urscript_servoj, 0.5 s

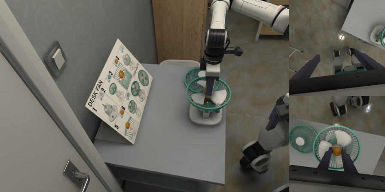R joints 102 68 -95 124 -83 92 -95, 368 -285 175, 0 0 -100, 50 87 0, 35. L joints 116 30 -84 107 118 -101 81, 361 94 326, 0 0 -100, 0 -100 0, 128. Torso joints 349. Base. Camera 754 259 926, -13 -63 -76, -94 33 -12
servoj([1.7767, 1.1841, -1.6619, 2.1586, -1.4536, 1.6118, -1.6497]) # right
rq_move(186) # right
servoj([2.0274, 0.5292, -1.4605, 1.8747, 2.0581, -1.7623, 1.4153]) # left
rq_move(0) # left
set_torso([0.349])
set_base([0.000, 0.000, 0.0000])

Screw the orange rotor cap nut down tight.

servoj([1.7710, 1.1827, -1.6555, 2.1579, -1.4546, 1.6135, -1.3991]) # right
rq_move(255) # right
